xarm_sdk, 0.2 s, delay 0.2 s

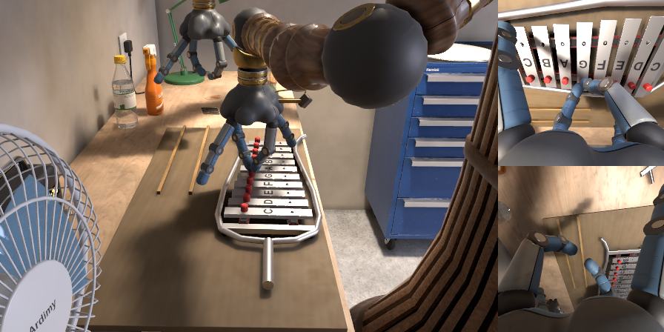R 667 -270 178, 0 0 -100, -62 78 0, 26, tips 0 -23 163, 146 0 158, 0 23 163, -146 0 157. L 541 58 76, 1 -1 -100, -71 71 -1, 0, tips 0 10 179, 134 0 167, 0 -5 179, -137 0 165. Base. Camera 534 932 499, 1 -90 -44, -100 -2 0
right.set_servo_cartesian([666.7, -269.6, 178.4, 180.0, -0.1, -141.4])
right.set_gripper_position(112)
right.move_thumb(0.0, -22.5, 163.3)
right.move_index(145.8, 0.0, 157.8)
right.move_middle(-0.2, 22.9, 163.2)
right.move_ring(-146.2, 0.0, 157.2)
left.set_servo_cartesian([540.7, 58.0, 76.0, -179.3, 0.0, -134.9])
left.set_gripper_position(0)
left.move_thumb(0.0, 10.0, 178.9)
left.move_index(134.2, -0.3, 166.7)
left.move_middle(0.4, -4.7, 179.5)
left.move_ring(-136.7, -0.1, 165.0)
base.move(0.0, 0.0, 0.0)

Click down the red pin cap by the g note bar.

right.set_servo_cartesian([666.6, -269.2, 179.8, 180.0, -0.1, -141.5])
right.set_gripper_position(114)
right.move_thumb(0.0, -22.6, 163.4)
right.move_index(145.0, 0.0, 158.1)
right.move_middle(-0.3, 23.0, 163.1)
right.move_ring(-147.1, 0.0, 157.0)
left.set_servo_cartesian([538.7, 60.8, 86.0, -179.8, 0.0, -134.8])
left.move_thumb(0.0, -2.6, 172.3)
left.move_index(133.2, -0.3, 167.2)
left.move_middle(-0.4, 11.2, 169.1)
left.move_ring(-132.5, -0.1, 167.8)
base.move(0.0, 0.2, 0.0)
